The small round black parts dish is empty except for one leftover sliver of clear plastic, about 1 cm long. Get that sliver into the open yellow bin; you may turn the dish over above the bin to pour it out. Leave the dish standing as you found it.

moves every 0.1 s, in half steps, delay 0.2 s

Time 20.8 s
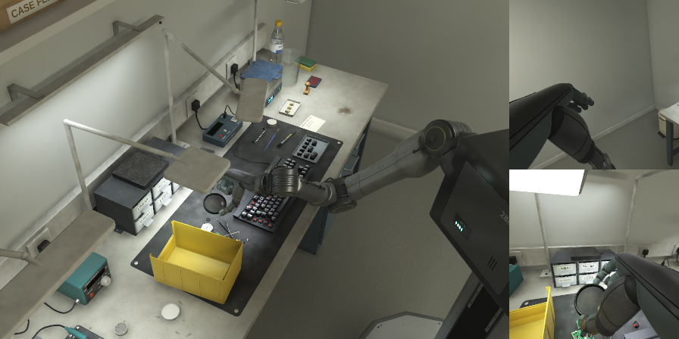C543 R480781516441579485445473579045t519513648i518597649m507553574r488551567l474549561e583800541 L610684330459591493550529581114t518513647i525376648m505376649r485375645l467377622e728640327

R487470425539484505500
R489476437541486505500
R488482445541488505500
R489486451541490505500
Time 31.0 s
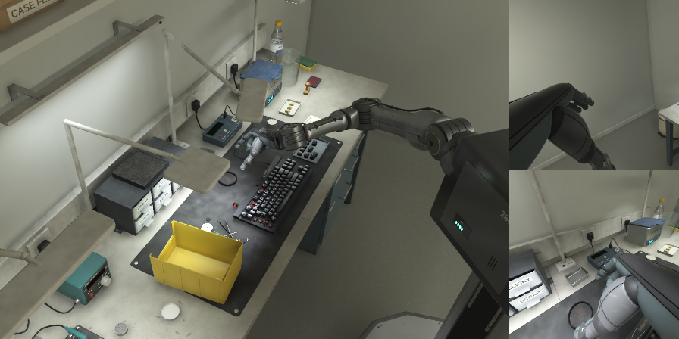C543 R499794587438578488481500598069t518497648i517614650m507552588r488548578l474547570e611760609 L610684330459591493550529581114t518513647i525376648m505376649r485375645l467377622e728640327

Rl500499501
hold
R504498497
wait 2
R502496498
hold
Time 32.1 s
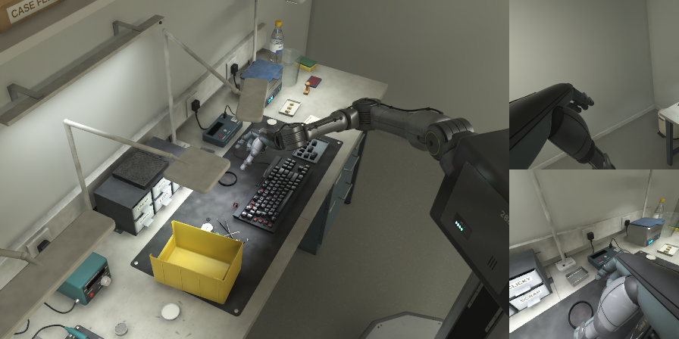C543 R499794586438578488481500598069t518497648i517614650m507552588r488548578l474546571e611760609 L610684331459591493550529581114t518513647i525376648m505376649r485375645l467377622e728640327

hold
hold
hold
hold
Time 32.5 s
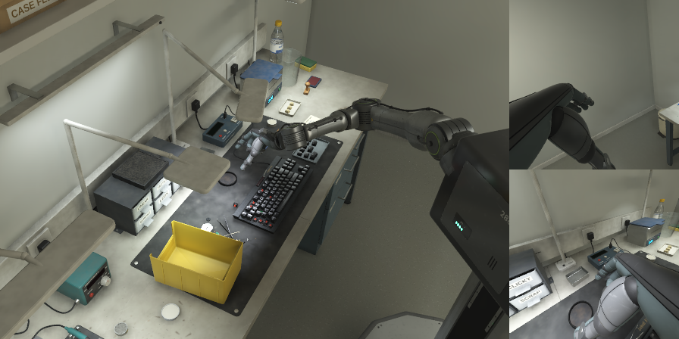C543 R499794586438578488481500598069t518497648i517614650m507552588r488548578l474546571e611760609 L610684331459591493550529581114t518513647i525376648m505376649r485375645l467377622e728640327

done
